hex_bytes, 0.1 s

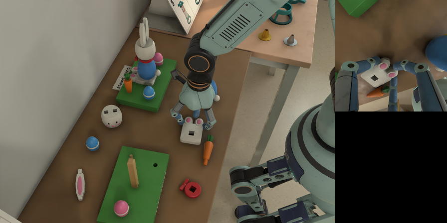R 75 791 585, -1 100 -2, 98 2 20, 41, tips 0 -37 146, 12 7 139, -26 24 145. Base. Camera 807, 0 79 61, 100 0 0

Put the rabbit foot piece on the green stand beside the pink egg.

800800800800800800D0C800800800800800800800800800800800800
